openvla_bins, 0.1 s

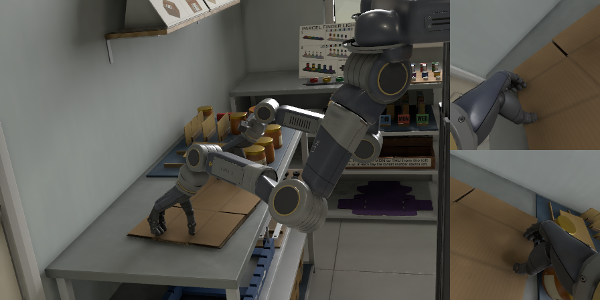R 20 82 1693, 1 99 16, -87 -7 49, 67, tips 15 6 124, 21 88 126, 4 87 125, -12 89 122, -28 90 109. L -125 203 1405, 11 94 33, 93 3 -38, 67, tips 15 -6 125, 21 -88 126, 4 -88 125, -12 -89 122, -28 -90 109. Base. Camera 668, -11 -94 -33

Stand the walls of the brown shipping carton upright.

128 128 128 128 128 128 180 128 128 128 128 128 128 128 128 128 128 128 128 128 128 128 127 128 128 128 127 129 137 129 123 128 128 131 128 128 130 128 128 128 128 128 128 128 128 128 128
